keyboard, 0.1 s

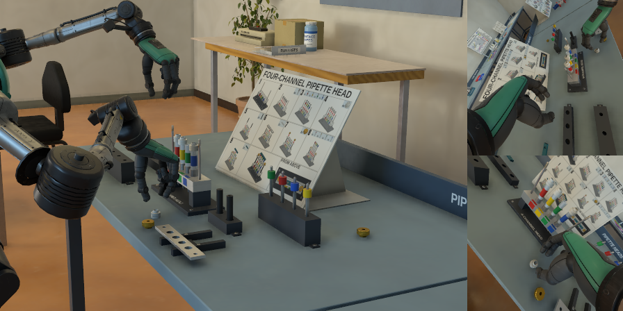R -168 492 1620, 1 100 0, 70 -1 72, 33, tips 15 22 124, 24 70 126, 6 70 126, -10 40 66, -22 39 59. L -188 326 1957, 0 100 0, -82 0 57, 33, tips 15 -23 125, 23 -71 125, 6 -71 126, -10 -40 66, -21 -39 60. Base. Camera 548, 0 24 97, 100 0 0

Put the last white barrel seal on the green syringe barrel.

R> f8
